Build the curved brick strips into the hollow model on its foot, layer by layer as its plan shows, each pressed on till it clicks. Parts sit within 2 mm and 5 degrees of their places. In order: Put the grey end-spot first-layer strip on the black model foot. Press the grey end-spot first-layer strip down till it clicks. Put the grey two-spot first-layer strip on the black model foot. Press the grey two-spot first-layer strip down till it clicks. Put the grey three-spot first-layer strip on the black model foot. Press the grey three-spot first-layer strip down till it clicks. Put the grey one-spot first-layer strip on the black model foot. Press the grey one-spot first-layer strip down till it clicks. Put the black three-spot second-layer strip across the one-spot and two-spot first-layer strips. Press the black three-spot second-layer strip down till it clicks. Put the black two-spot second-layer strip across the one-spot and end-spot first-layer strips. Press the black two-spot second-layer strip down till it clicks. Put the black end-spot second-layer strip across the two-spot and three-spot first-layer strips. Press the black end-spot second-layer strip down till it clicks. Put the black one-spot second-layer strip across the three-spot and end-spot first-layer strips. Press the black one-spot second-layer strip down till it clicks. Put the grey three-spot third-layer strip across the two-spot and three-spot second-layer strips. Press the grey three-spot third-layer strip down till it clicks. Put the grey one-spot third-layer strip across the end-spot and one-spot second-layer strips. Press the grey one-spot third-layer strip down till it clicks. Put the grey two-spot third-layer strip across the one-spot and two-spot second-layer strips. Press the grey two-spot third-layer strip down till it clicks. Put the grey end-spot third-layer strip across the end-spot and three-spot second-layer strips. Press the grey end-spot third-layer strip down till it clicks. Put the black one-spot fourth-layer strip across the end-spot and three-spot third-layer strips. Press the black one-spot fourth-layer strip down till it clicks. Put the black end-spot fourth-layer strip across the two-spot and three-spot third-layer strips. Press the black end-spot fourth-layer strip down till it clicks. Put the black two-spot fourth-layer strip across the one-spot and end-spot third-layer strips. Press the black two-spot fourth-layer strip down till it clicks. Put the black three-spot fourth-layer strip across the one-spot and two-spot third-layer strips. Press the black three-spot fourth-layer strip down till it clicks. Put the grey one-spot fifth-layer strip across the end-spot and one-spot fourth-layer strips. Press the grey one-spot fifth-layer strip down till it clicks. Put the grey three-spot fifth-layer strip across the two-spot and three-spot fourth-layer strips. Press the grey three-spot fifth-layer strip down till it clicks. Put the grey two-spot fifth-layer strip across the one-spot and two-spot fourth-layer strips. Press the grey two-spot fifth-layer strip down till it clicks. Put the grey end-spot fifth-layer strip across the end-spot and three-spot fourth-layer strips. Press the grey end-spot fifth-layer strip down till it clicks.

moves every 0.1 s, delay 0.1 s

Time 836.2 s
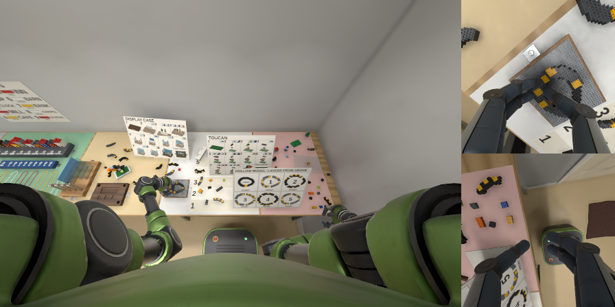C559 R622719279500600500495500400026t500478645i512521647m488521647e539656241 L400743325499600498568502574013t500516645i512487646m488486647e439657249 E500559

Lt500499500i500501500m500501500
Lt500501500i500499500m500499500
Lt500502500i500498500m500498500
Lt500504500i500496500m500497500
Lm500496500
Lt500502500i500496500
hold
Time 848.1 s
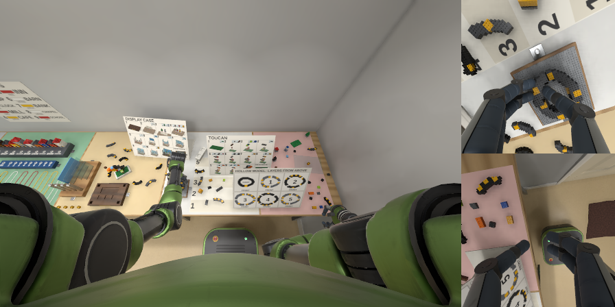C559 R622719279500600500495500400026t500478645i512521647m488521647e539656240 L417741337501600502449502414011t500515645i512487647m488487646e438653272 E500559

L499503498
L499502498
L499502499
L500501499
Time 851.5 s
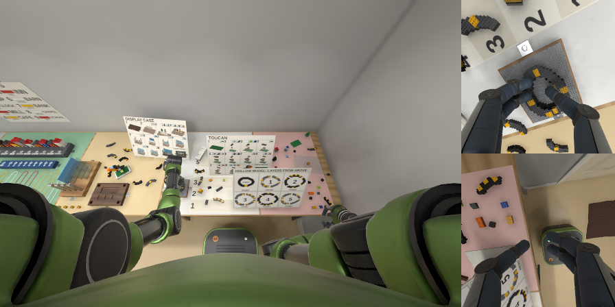C559 R622719279500600500495500400026t500478645i512521647m488521647e538656241 L413741333501600502449503414020t500520646i512483646m488483646e437654267 E500559

L499516497i500497502m500497502
hold
L498513496i500495504m500495504
L498508496i500494504m500494504
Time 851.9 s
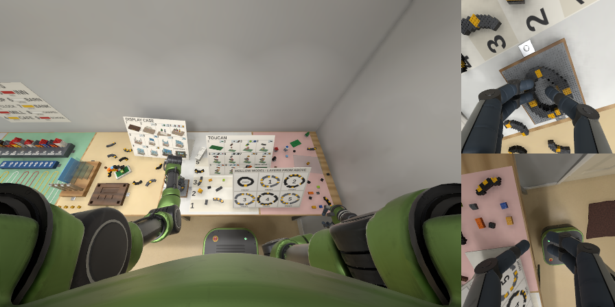C559 R622720280500600500495500400026t500478645i512521647m488521647e537656241 L412742334502600504449504414018t500520646i512485644m488485644e436654269 E500559

L498502496i500493505m500493505
L499498497i500492505m500492505
L500495499
L505495505i500494503m500493503
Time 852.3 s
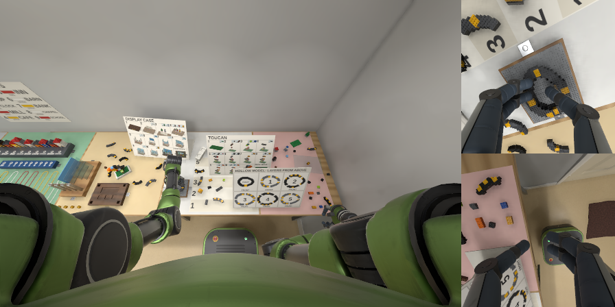C559 R622720280500600500495500400026t500478645i512521647m488521647e538656241 L412741333502600503449504414020t500520646i512482647m488483647e437654267 E500559

L509496511
L509497510i500497500m500497500
Li500500499m500499500
Li500503498m500503498
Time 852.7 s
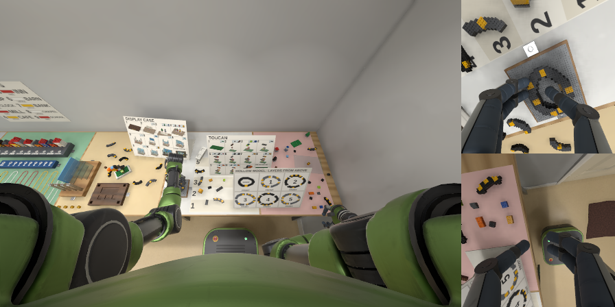C559 R622719279500600500495500400026t500478645i512521647m488521647e539656240 L415740335501600502449503414026t500520646i512477649m488477649e438654269 E500559

Li500504498m500504498
L500499499
Lm500502499
R501500500500496499500 L500495500500501500500
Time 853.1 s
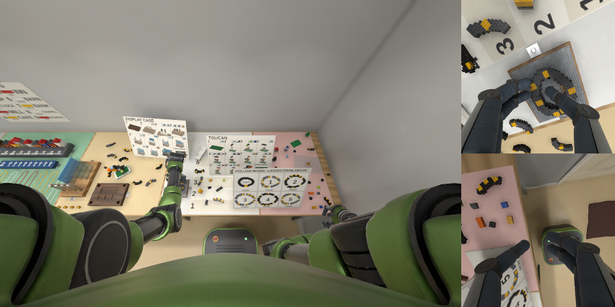C559 R622719279500600500495500400026t500478645i512521647m488521647e539656240 L415740335501600502449502414022t500520646i512480647m488480647e438653269 E500559

R503501502501489498500 L499487500500503500500
R505502504502479496500 L498477501499509501500
R507503505502469494500 L496466502499517501500
R509504507502461492500 L495461503499522501500
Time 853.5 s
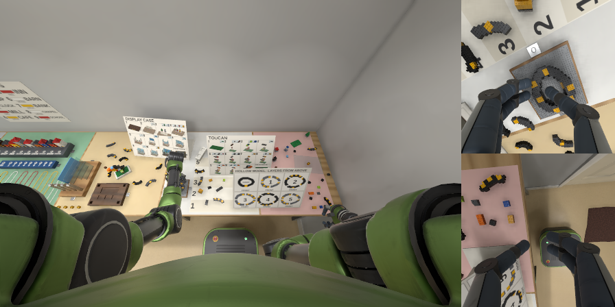C559 R623720280502600501505501400026t500478645i512521647m488521647e540656241 L415736336501600502446502416022t500520646i512481647m488481647e438654268 E500559

R510504508501455491500 L494460503499524501500
R511505509500451490500 L494465503499521501500
R511505509499450489500 L495473502499517501500
R512505510498450489500 L497482501499511501500
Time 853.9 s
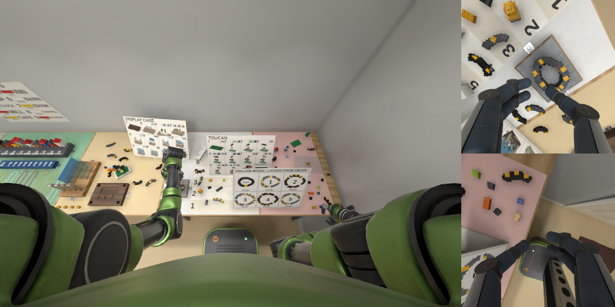C559 R626721283510599505550499414026t500478645i512521647m488521647e547657242 L413724337500600501427501432022t500520646i512481647m488481647e439655264 E500559

R511504510497450488500 L498490500
R511504510496450487500
R511505510495450486500 L499499499500501500500
R511505509493450486500
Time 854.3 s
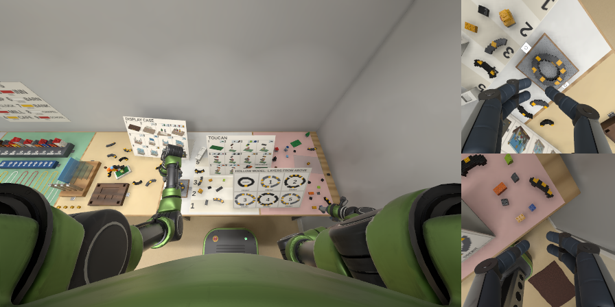C559 R630723286520597511588487455026t500478645i512521647m488521647e554657244 L413719337500600500421499439022t500520646i512481647m488481647e439655263 E500559

R511505510491451486500
R511505510490451487500
R511505510488451488500
R511504510487451491500
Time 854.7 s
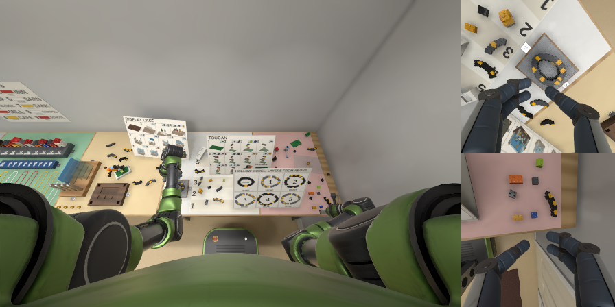C559 R634725289528595516595470510026t500478645i512521647m488521647e558657246 L412719337500600500420499439022t500520646i512481647m488481647e439655263 E500559

R512504510485451493500
R512504511484451495500
R512505510484451497500
R512504510484451498500
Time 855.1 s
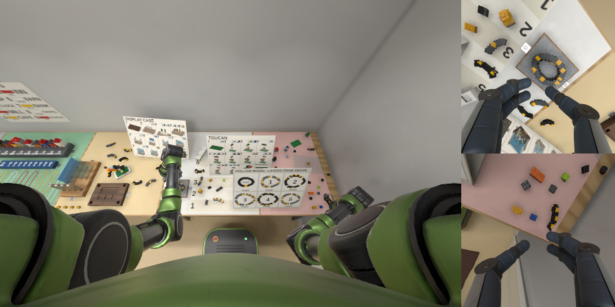C559 R639727293528595516571468563026t500478645i512521647m488521647e563656250 L412719337500600500420499439022t500520646i512481647m488481647e439655263 E500559

R512504510485450498500
R512504510485450498500
R512504511486450499500
R512504510487450499500
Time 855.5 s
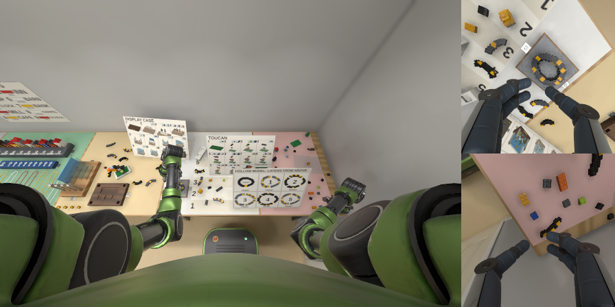C559 R643728296521597514524481595026t500478645i512521647m488521647e567655255 L412719337500600500420499439022t500520646i512481647m488481647e439655263 E500559

R512504511488450500500
R512505510489449500500
R511506510489449500500
R511506509490449500500
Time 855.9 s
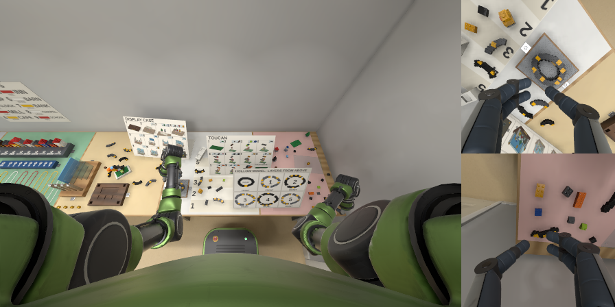C559 R647730300514599510468495595026t500478645i512521647m488521647e569655257 L412719337500600500420499439022t500520646i512481647m488481647e439655263 E500559

R511507509491449501500
R511508508493449502500
R511509508494449502500
R510510507494449502500
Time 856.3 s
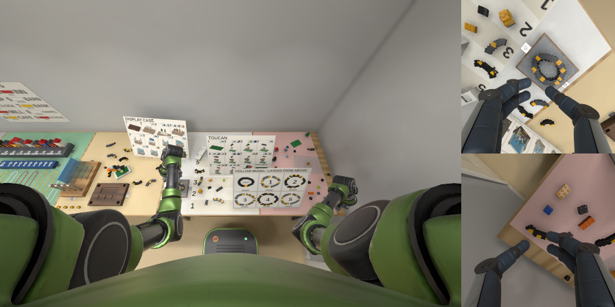C559 R650733304508600505421503562026t500478645i512521647m488521647e569655258 L412719337500600500420499439022t500520646i512481647m488481647e439655263 E500559

R508512506495448503500
R507512505496451503500
R506511503497457503500
R504509502498465502500
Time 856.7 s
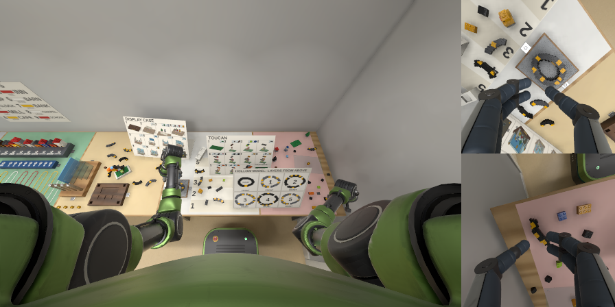C559 R653737306501600501400501508026t500478645i512521647m488521647e570654257 L412719337500600500421499439022t500520646i512481647m488481647e439655263 E500559

R502507500499474502500
R501504500500483501500
R500502499500491501500
hold
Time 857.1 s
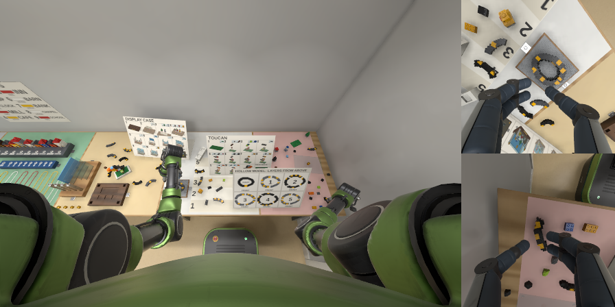C559 R654740307498600499403498474026t500478645i512521647m488521647e571654257 L412719337500600500420499439022t500520646i512481647m488481647e439655263 E500559

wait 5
R499499499
hold
hold
R497506499501499500500
R496513499
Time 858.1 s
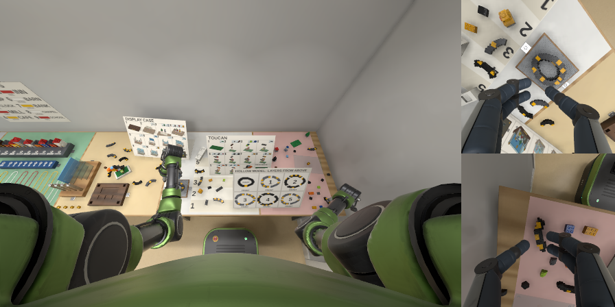C559 R654740307498600499404498471026t500478645i512521647m488521647e571654256 L412719337500600500420499439022t500520646i512481647m488481647e439655263 E500559

R496519499
R497519499
R498516499
R498512499
